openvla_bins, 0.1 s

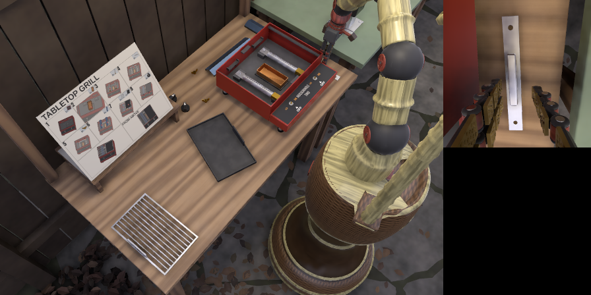R 458 -398 1786, -6 55 83, 60 -65 47, 41. Base. Camera 2218, 0 -50 -87

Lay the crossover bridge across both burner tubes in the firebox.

127 131 134 128 128 128 80 128 128 128
